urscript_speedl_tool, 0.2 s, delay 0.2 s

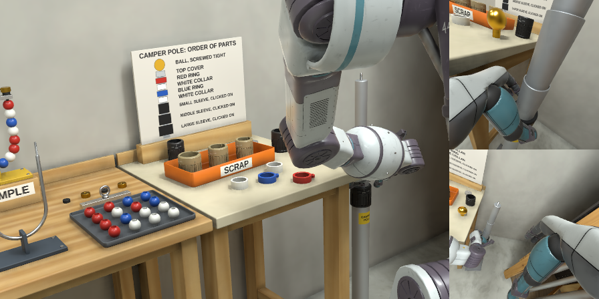R 626 201 1493, 0 100 0, -18 0 98, 119, tips 21 -14 152, 30 130 154, 6 130 155. L 396 654 1706, 11 71 69, 99 -1 -15, 54, tips 21 -7 153, 21 -108 155, 9 -54 86. Camera 1367, -2 29 96, 100 7 0

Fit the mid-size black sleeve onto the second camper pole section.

speedl(in_tool([0.000, 0.000, 0.000, 0.00, 0.00, 0.00]), a=5) # right
rq_move(0) # right
set_thumb([0.000, 0.000, 0.000]) # right
set_index([0.000, 0.000, 0.000]) # right
set_middle([0.000, 0.000, 0.000]) # right
speedl(in_tool([0.126, -0.002, -0.126, -0.36, 0.00, 0.36]), a=5) # left
rq_move(138) # left
set_thumb([-0.002, -0.006, 0.000]) # left
set_index([0.000, 0.000, 0.000]) # left
set_middle([0.000, 0.000, 0.000]) # left
